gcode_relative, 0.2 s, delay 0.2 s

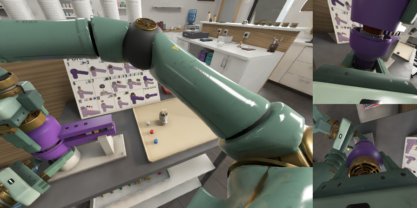R 530 47 167, -1 0 -100, 93 -36 -1, 84. L 532 43 66, 40 -91 -8, -92 -40 0, 53. Base. Head -42 39. Camera 191 -57 409, 58 -52 -62, -67 -75 0

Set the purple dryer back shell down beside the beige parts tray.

T1 G91 G1 X-0.1 Y-0.6 Z14.1 A0.0 B0.0 C0.0 S73.5
T2 G91 G1 X0.0 Y0.0 Z0.0 A0.0 B0.0 C0.0 S43.8
